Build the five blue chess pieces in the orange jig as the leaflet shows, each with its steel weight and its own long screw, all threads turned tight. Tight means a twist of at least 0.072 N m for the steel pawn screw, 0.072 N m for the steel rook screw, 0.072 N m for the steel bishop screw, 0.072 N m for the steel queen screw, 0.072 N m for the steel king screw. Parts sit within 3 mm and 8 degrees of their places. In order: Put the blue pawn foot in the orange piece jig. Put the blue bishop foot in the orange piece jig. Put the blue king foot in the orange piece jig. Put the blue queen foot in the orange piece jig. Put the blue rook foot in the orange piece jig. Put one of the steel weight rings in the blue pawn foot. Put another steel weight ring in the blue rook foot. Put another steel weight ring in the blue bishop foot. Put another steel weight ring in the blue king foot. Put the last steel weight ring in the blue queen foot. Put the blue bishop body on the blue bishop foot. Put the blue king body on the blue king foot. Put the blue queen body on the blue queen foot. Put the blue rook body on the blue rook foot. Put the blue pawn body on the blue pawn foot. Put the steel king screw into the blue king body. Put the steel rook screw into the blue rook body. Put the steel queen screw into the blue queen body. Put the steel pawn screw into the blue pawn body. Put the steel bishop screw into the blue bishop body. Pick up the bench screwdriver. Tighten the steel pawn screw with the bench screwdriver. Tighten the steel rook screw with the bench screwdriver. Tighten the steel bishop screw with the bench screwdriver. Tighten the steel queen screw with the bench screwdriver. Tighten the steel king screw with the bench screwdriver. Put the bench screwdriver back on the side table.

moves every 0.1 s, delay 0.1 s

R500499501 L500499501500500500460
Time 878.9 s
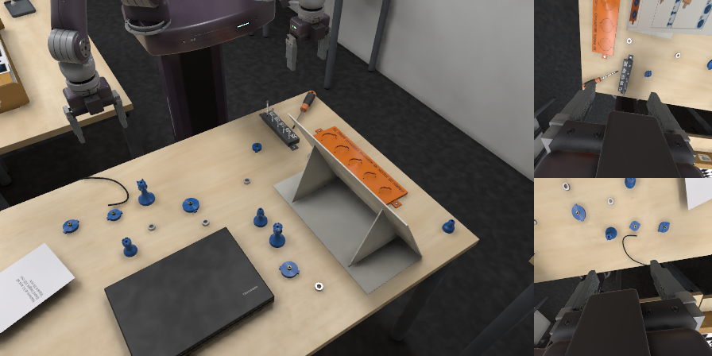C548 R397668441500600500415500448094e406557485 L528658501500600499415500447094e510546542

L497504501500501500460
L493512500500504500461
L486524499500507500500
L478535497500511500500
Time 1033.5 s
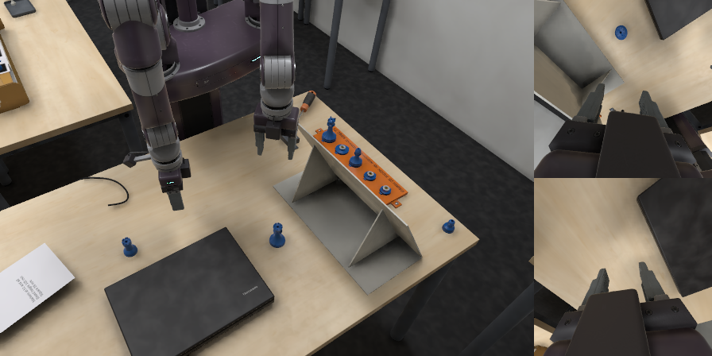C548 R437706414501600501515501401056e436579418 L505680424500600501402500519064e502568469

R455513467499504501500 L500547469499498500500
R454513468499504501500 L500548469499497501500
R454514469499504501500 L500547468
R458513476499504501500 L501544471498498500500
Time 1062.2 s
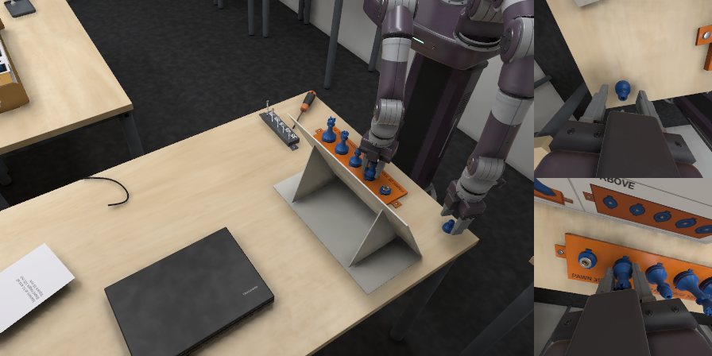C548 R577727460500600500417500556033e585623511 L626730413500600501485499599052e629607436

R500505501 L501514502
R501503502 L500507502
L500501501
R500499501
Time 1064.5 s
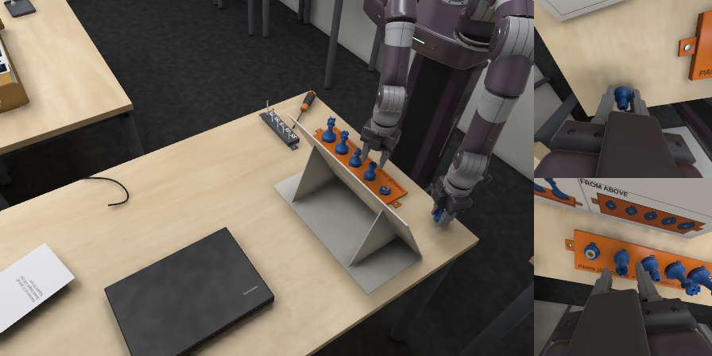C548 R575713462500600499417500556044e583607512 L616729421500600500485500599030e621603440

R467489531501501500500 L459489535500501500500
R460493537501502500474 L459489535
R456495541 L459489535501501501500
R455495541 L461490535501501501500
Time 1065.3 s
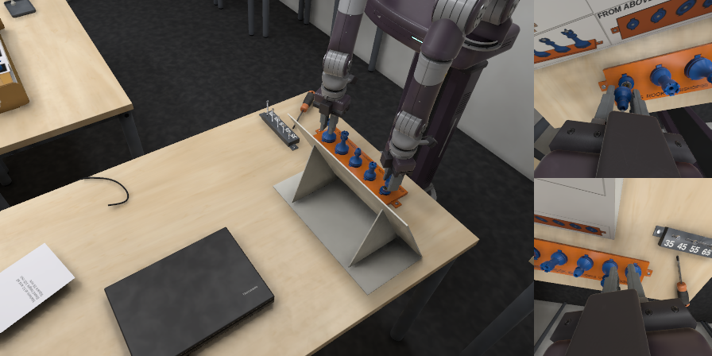C548 R541708492500600500419501559018e560592525 L587722444500600500488500599030e597596456

R455495541 L498504503
R455496541501501500500
R455496540501502500500 L500499501
R455496540
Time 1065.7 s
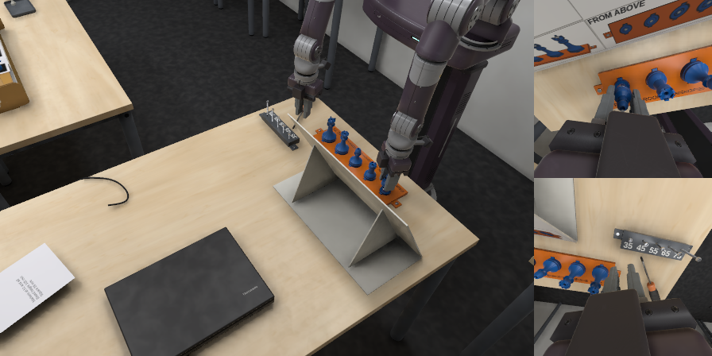C548 R523706509501600500420501560018e547589536 L587724445500600500488500599030e596597457

R455495540500501501500
R456495539500501501500
R462497535
R470500528501501501500
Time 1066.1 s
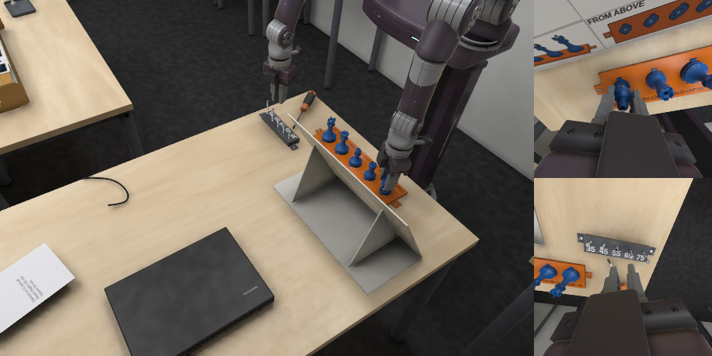C548 R505705525501600499421501561018e536589547 L587724445500600500488500599030e596597457

R481504517
R491507508
R498506503
hold
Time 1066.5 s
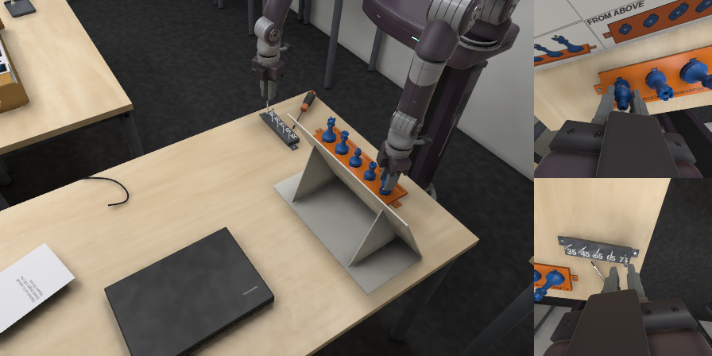C548 R500707530500600500421500562018e533592550 L587724445500600500488500599030e596597457

hold
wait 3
R500499500 L501499500
hold
hold
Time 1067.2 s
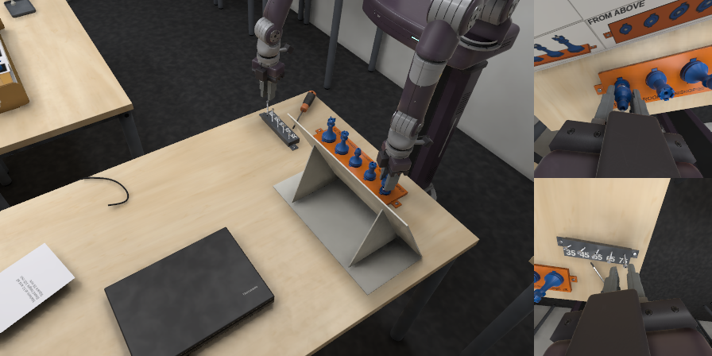C548 R500707529500600500421500562018e533592550 L587724445500600500488500599030e596597456

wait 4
R500506503 L501505500
R500513505 L502509500
R500516505 L502510500
R500514502 L501509500
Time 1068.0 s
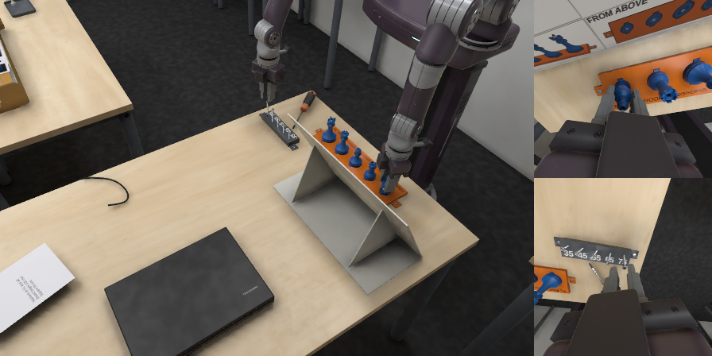C548 R500711530500600501421500562018e532595550 L587726445500600500488500599030e596600456

R500508501 L501508500
L501507501
hold
R501499501
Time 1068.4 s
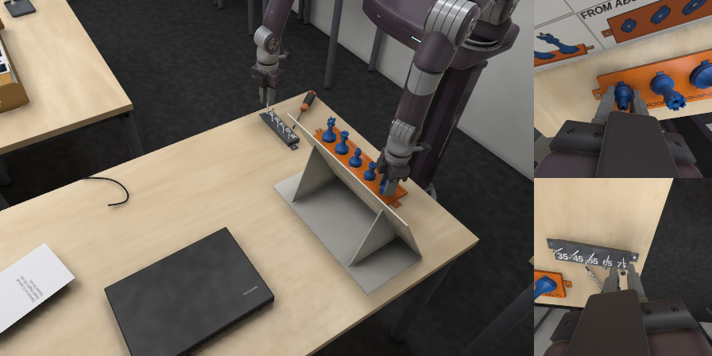C548 R500714531500600500421500562018e532597550 L587730445500600500488500599030e596603455

hold
hold
R501499501500500500482 L501499501500500500510
hold
hold
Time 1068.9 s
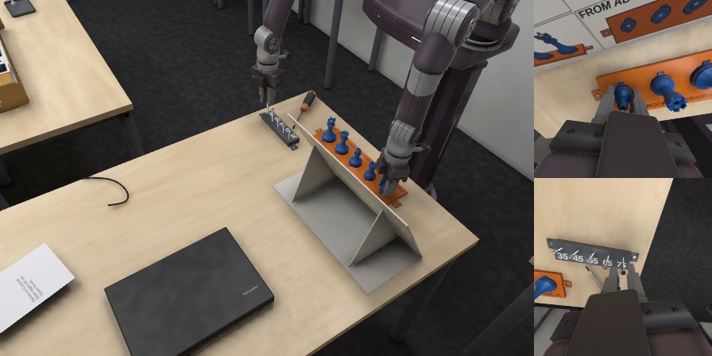C548 R500714531500600501421500562008e532597550 L587730445500600500488500599041e596603455

L500499500
hold
hold
hold
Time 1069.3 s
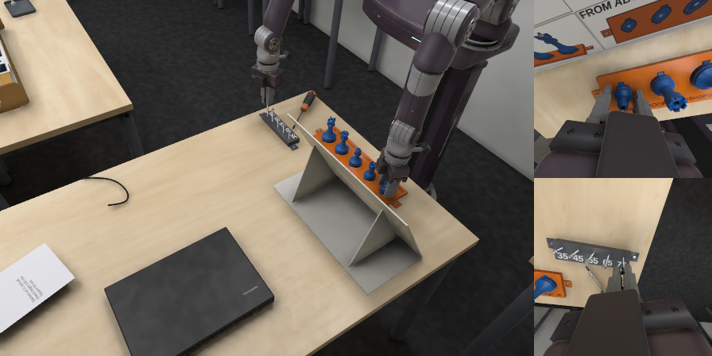C548 R500714531500600501421500562008e532597550 L587730444500600500488500599040e596603455

R500491501 L501491501
R501482501 L500480502
R503472503 L497468504
R507467507 L492462508
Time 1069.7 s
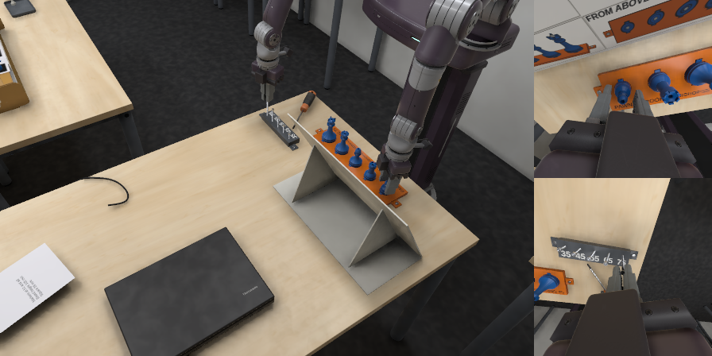C548 R500708531500600500421499562008e533591551 L587723445500600500488500599040e596596457

R514469515 L483467516
R523473523 L475477524
R529476529 L467489531500499500500
R532476532 L461495535500499500478
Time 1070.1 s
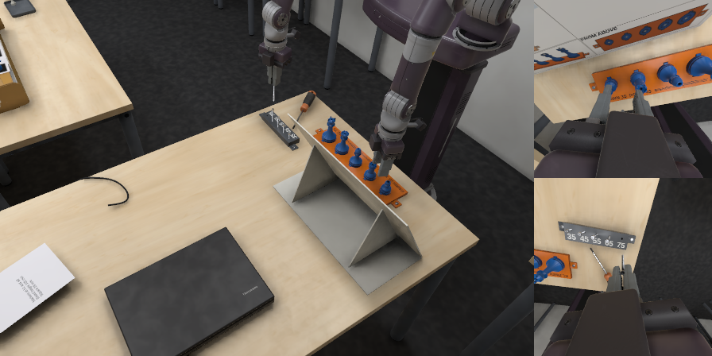C548 R508696539499600500421499562008e538577556 L577713454500600500487500599040e591587467

R531477531 L459499537
R527480527 L459499537
R520486519 L458500537501499501500
R513491512 L458500537
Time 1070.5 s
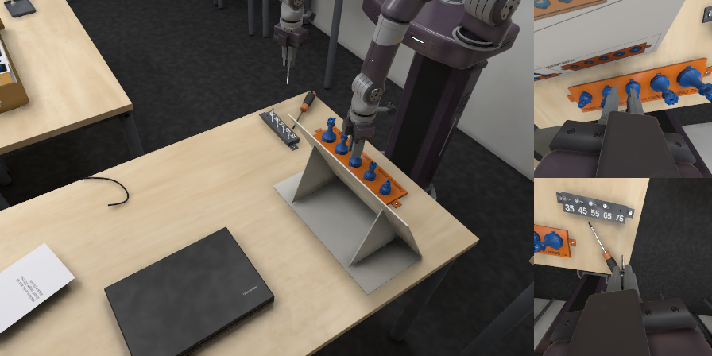C548 R519688550499600500421499562008e545567563 L560712469500600500486500599018e581589480

L458500537
R502498502 L459499536500499501500
L459499536
L458499536
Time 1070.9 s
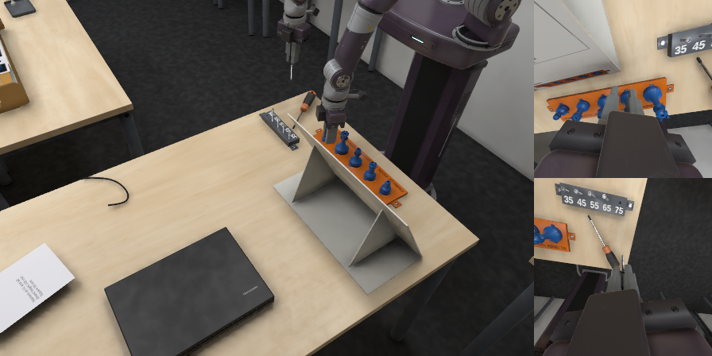C548 R520687551500600501421500562008e546566563 L542712484500600499485501599018e574593493

L458500537
L459500537501499500500
L459500536
L461500535500499501500
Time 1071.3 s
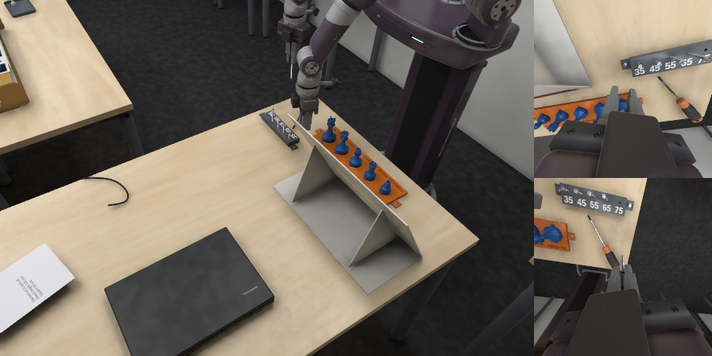C548 R521687551500600500421500562008e546566563 L525712499501600500484500599018e568601503

L467501530
L475502523
R502499500 L485506513
L494508505
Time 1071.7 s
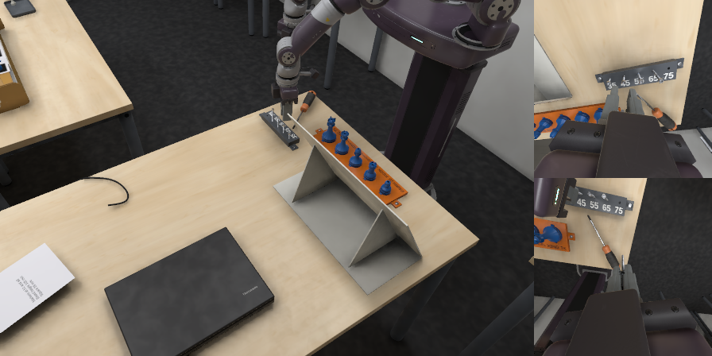C548 R520687551500600500421500562008e546566563 L514714509501600500484501599018e566610510

L499506502
hold
hold
hold
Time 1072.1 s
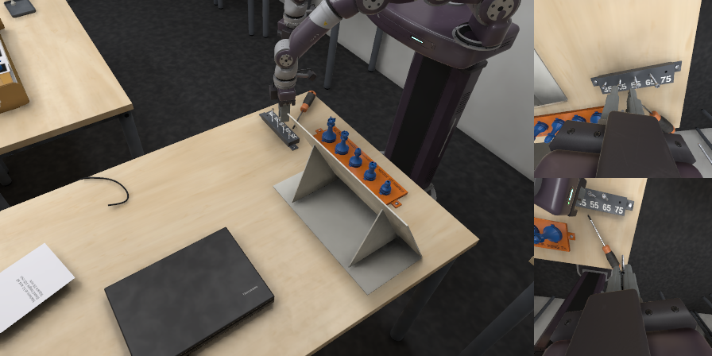C548 R521687551500600500421500562008e546566563 L513715509500600500484500599018e565612510

L501499499
hold
R502499499 L501499498
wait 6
L501505497
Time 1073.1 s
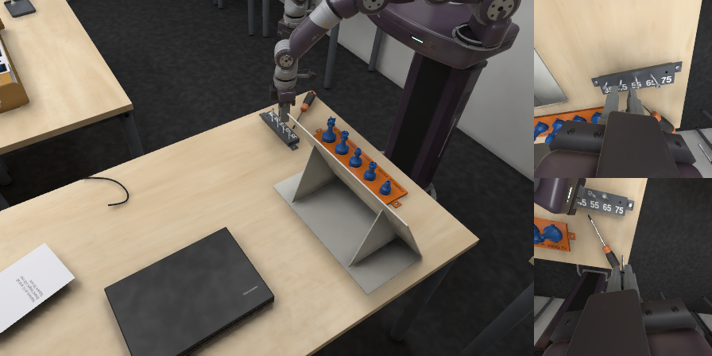C548 R521687551500600500421500562008e546566563 L513715509500600500484500599018e565612510

L501512495
L502515496
L501513498
L501508500
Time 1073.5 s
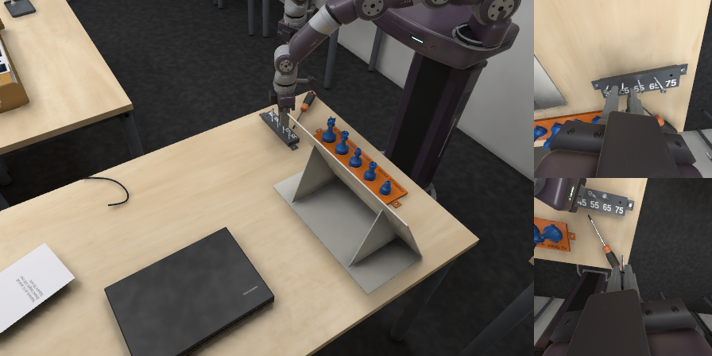C548 R521687551500600500421500562008e546566563 L513721507500600500484500599018e565617509

hold
L501499500
hold
L501499499500500500482
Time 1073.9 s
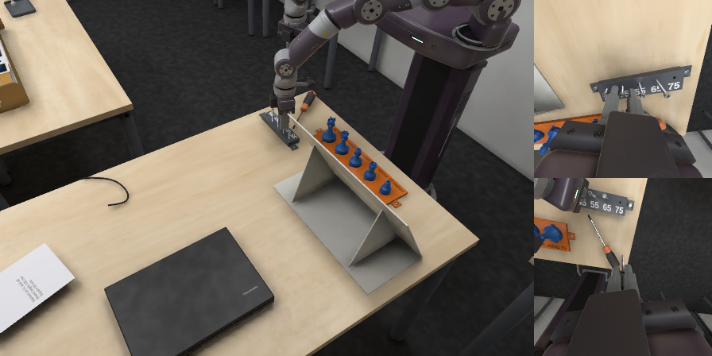C548 R521687551500600500421500562008e546566563 L513722507500600500484500599018e565618509

hold
hold
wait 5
L502499501
hold
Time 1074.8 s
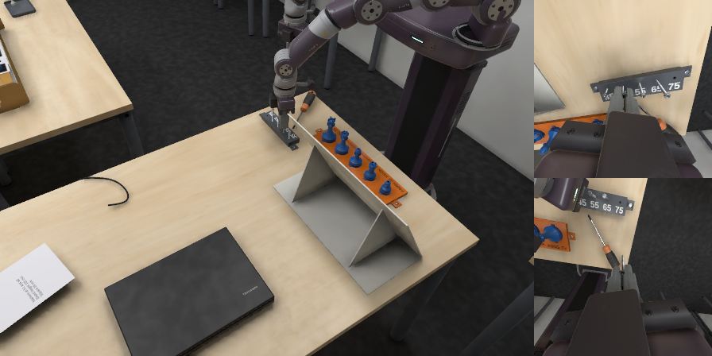C548 R521687551500600500421500562008e546566563 L513722507500600500484500599008e565618509

hold
L502489500
L502478500
L505467497
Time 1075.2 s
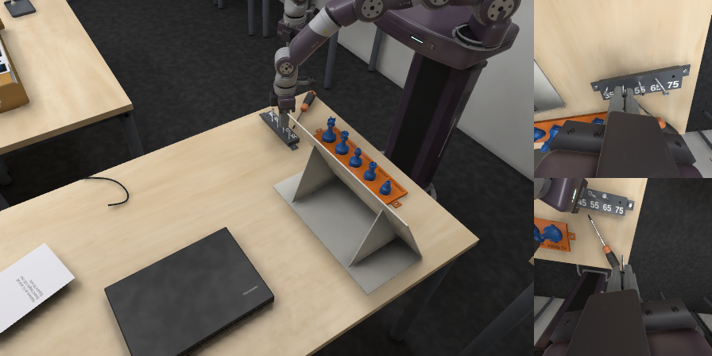C548 R521687551500600500421500562008e546566563 L513718507500600500484500599008e565613509

R502499498 L512463493
R506498492 L523470484
R511498484 L534481476
R520498472 L542490469501501499500
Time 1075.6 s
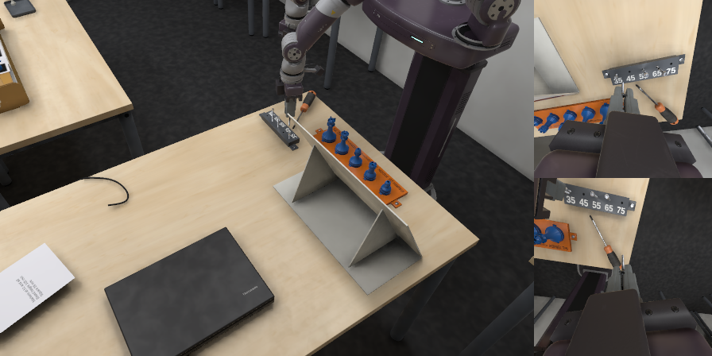C548 R523687548500600501421500562008e547565561 L521706502499600500484500599008e569597505

R526498461499499500500 L546494466
R530498455 L548495465500501499500
R530498454 L549495465
R530498455 L549495465500501499500
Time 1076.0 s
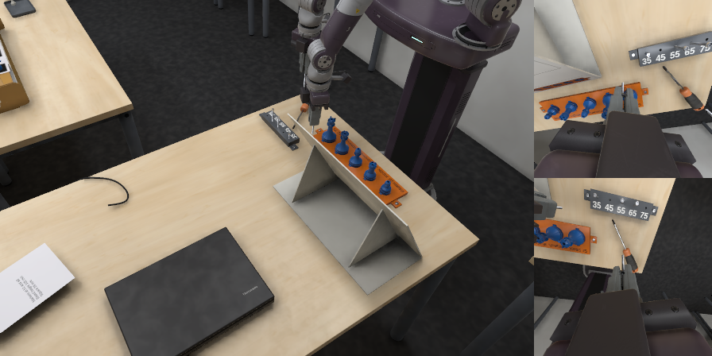C548 R533686530499600501421499561008e555566550 L540704487499600501485499599008e576586496

R531498455499499499500 L548496466
R531498455 L548496466499501499500
R529498456 L548496466499501499500
R525499463 L548495466500502500500
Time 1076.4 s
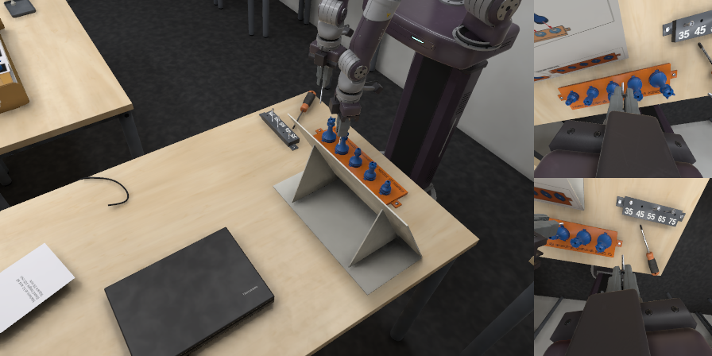C548 R545686512500600501420499560008e564568540 L559703473499600500487499599008e584580484

R520500471499499500500 L546495466
R512502482 L540496471
R506505492 L533498477
R502504498 L521502486
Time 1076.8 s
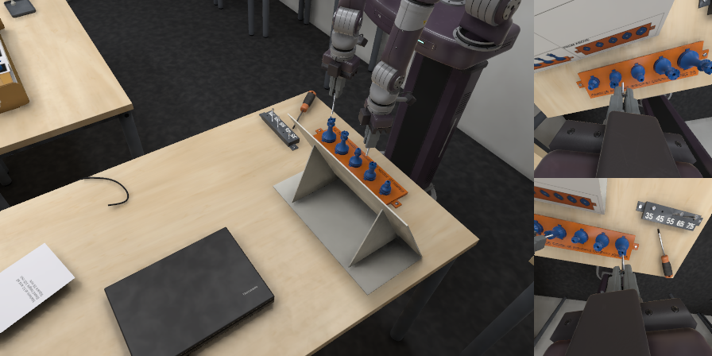C548 R551687503500600500420500560008e568570535 L576701461499600501488499599008e593577474

L511505494499501499500
R500500501 L504504499
hold
hold
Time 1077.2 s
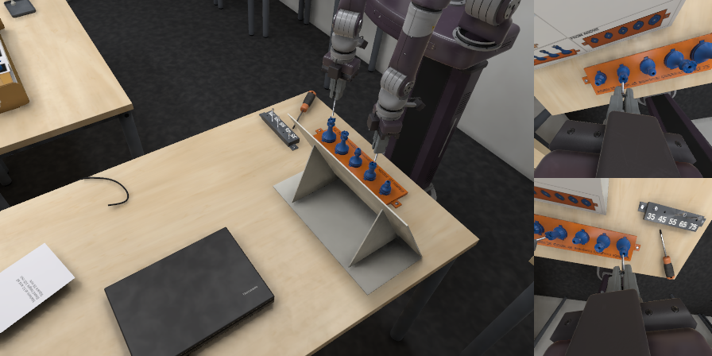C548 R551688503500600500420500560008e568571535 L578703459500600500489500599008e594578472

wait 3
R500499502
L500499502
R500499502
hold
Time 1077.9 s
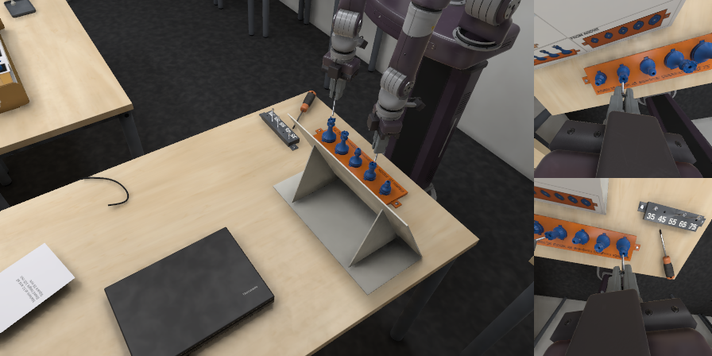C548 R551688503500600500420500560008e568571535 L578703459500600500489500599008e594578472

hold
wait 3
R500505502 L499504501
R500509503 L499509501
R500510503 L499510500
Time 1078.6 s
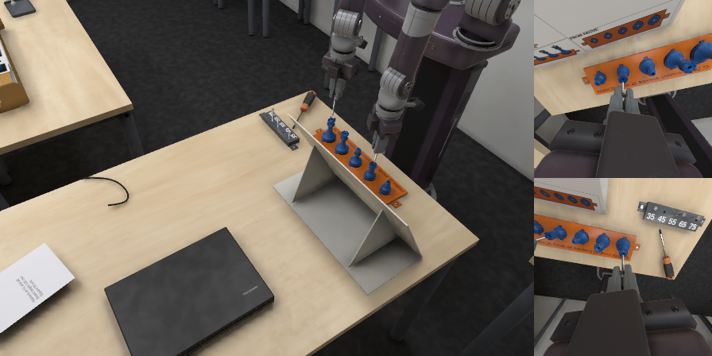C548 R551689503500600500420500560008e567572534 L578704459500600500489500599008e593580471

R500507502 L499507500
R501506501 L500506501
R501505501 L500505501
hold
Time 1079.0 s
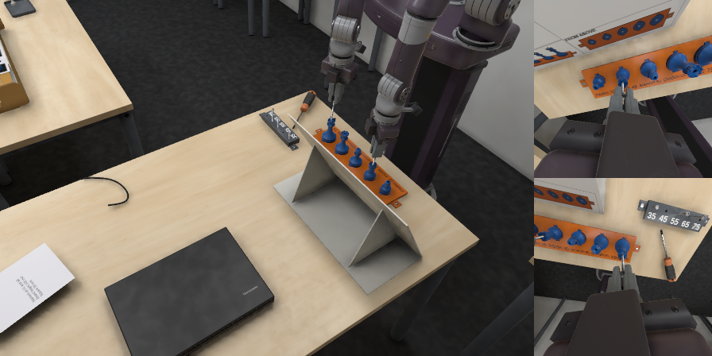C548 R551693504500600500420500560008e566574533 L578708459500600500489500599008e592583471

hold
hold
R501508502 L501507501
R501517502 L501515501
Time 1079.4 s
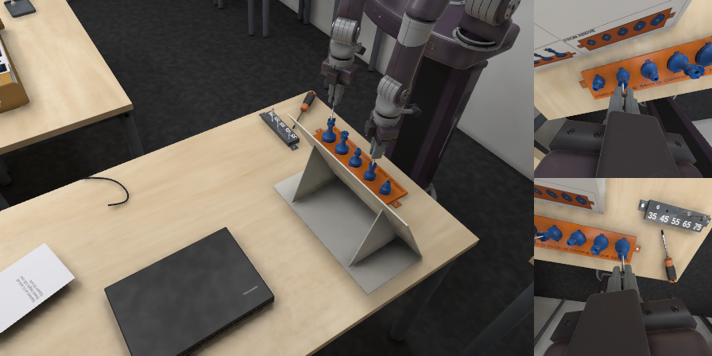C548 R551693503500600500420500560008e566575533 L578709459500600500489500599008e591584470

R500525501 L501518501
R500527500 L500516500
R501525502 L500512501
R501520502 L501507501
